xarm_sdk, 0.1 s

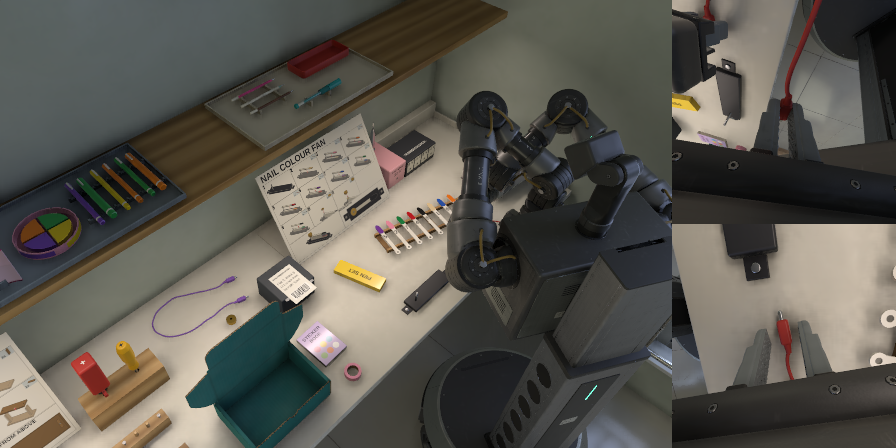R 317 142 769, -20 28 -94, 82 57 0, 30. L 208 71 865, -13 44 -89, -84 -53 -14, 11. Base. Camera -581 757 2030, 65 -17 -74, -25 -97 0
right.set_servo_cartesian([317.3, 142.2, 769.0, -179.9, -20.1, 124.9])
right.set_gripper_position(232)
left.set_servo_cartesian([208.2, 70.8, 865.0, -171.3, 26.1, -53.9])
left.set_gripper_position(83)
base.move(0.0, 0.0, 0.0)

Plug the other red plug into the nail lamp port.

right.set_servo_cartesian([316.4, 142.5, 764.9, -180.0, -20.1, 124.9])
left.set_servo_cartesian([208.1, 70.5, 865.0, -171.3, 26.1, -53.9])
left.set_gripper_position(3)
base.move(-0.1, 0.0, 0.0)
